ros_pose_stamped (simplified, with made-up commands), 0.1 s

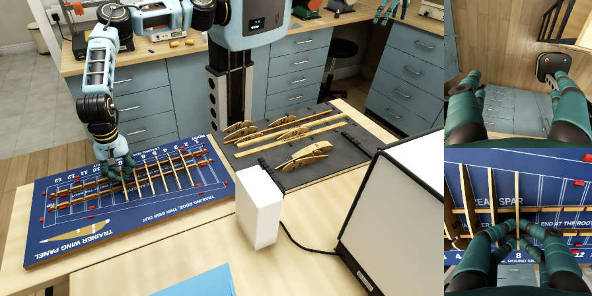R 296 -664 908, 0 0 -100, -21 -98 0, 0, tips 19 -8 130, 19 7 130, -19 8 131, -19 -7 131. L 303 505 1111, 0 0 -100, 0 -100 0, 112, tips 19 66 131, 19 -66 131, -19 -66 131, -19 66 131. Base. Camera 931 -715 1482, -64 40 -66, 55 83 -3
right_pose: {position: {x: 0.2957, y: -0.6636, z: 0.9080}, orientation: {x: 0.995, y: -0.104, z: -0.001, w: 0.000}}
right_gripper: {position: 0.0000}
right_thumb: {thumb_x: 0.0186, thumb_y: -0.0077, thumb_z: 0.1299}
right_index: {index_x: 0.0186, index_y: 0.0069, index_z: 0.1301}
right_middle: {middle_x: -0.0186, middle_y: 0.0075, middle_z: 0.1305}
right_ring: {ring_x: -0.0186, ring_y: -0.0070, ring_z: 0.1307}
left_pose: {position: {x: 0.3030, y: 0.5051, z: 1.1110}, orientation: {x: 1.000, y: 0.000, z: -0.001, w: 0.000}}
left_gripper: {position: 0.1117}
left_thumb: {thumb_x: 0.0186, thumb_y: 0.0661, thumb_z: 0.1310}
left_index: {index_x: 0.0186, index_y: -0.0662, index_z: 0.1310}
left_middle: {middle_x: -0.0186, middle_y: -0.0662, middle_z: 0.1310}
left_ring: {ring_x: -0.0186, ring_y: 0.0662, ring_z: 0.1310}
base: {forward: 0.0000, left: 0.0000, turn_left: 0.000}

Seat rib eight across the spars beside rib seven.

right_pose: {position: {x: 0.2955, y: -0.6634, z: 0.9075}, orientation: {x: 0.995, y: -0.104, z: -0.002, w: 0.000}}
right_gripper: {position: 0.0031}
right_thumb: {thumb_x: 0.0186, thumb_y: -0.0111, thumb_z: 0.1304}
right_index: {index_x: 0.0186, index_y: 0.0104, index_z: 0.1302}
right_middle: {middle_x: -0.0186, middle_y: 0.0109, middle_z: 0.1308}
right_ring: {ring_x: -0.0186, ring_y: -0.0104, ring_z: 0.1309}
base: {forward: -0.0002, left: -0.0002, turn_left: 0.000}
